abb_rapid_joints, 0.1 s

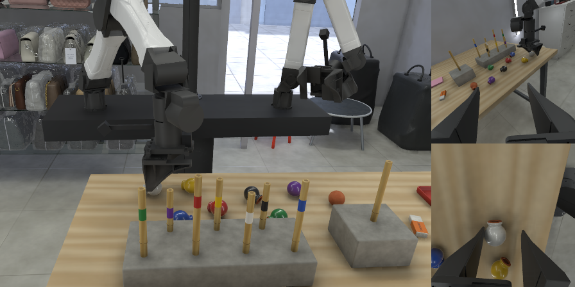R joints 26 45 76 56 89 -55, 465 -139 828, 4 4 -100, -99 16 -3, 58. L joints -64 2 149 82 20 28, 248 306 1002, 72 -66 -21, -69 -72 -11, 75. Camera 1199 -141 1252, -89 18 -41, 17 98 5
T_ROB_R: MoveAbsJ [25.9,44.5,76.3,56.0,88.8,-54.8], vmax, fine, tool0;
T_ROB_R: g_MoveTo 57.9;
T_ROB_L: MoveAbsJ [-64.5,2.0,148.9,82.5,20.5,28.1], vmax, fine, tool0;
T_ROB_L: g_MoveTo 75.0;

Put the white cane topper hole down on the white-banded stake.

T_ROB_R: MoveAbsJ [25.9,41.8,74.2,59.4,87.5,-60.8], vmax, fine, tool0;
